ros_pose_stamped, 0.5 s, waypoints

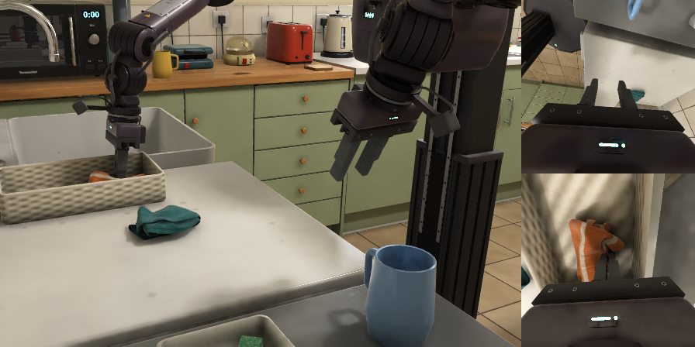R 622 -218 873, 14 7 -99, 0 -100 -7, 3. L 406 295 1021, 5 -43 -90, 99 12 0, 37. Base. Camera 847 890 1258, -43 -85 -32, -90 44 2
right_pose: {position: {x: 0.6216, y: -0.2183, z: 0.8734}, orientation: {x: -0.997, y: 0.004, z: -0.068, w: 0.035}}
right_gripper: {position: 0.0026}
left_pose: {position: {x: 0.4062, y: 0.2953, z: 1.0214}, orientation: {x: 0.645, y: 0.730, z: -0.148, w: 0.169}}
left_gripper: {position: 0.0368}
base: {forward: 0.0000, left: 0.0000, turn_left: 0.000}

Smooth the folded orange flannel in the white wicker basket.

right_pose: {position: {x: 0.6315, y: -0.1962, z: 0.9336}, orientation: {x: -0.997, y: 0.007, z: -0.069, w: 0.032}}
right_gripper: {position: 0.0038}
left_pose: {position: {x: 0.4061, y: 0.2953, z: 1.0215}, orientation: {x: 0.645, y: 0.730, z: -0.149, w: 0.169}}
base: {forward: 0.0001, left: -0.0003, turn_left: 0.000}
